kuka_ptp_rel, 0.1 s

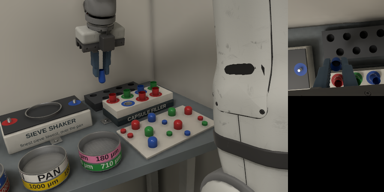R joints 2 7 111 2 47 -5, 547 -15 111, 26 1 -97, 3 -100 0, 18. Torso joints 323. Camera -38 210 305, 78 -47 -41, -54 -84 -5

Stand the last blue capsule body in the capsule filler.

PTP_REL {A1 1.10, A2 -3.00, A3 3.64, A4 0.42, A5 -0.61, A6 -1.37}
GRIP(15.3)
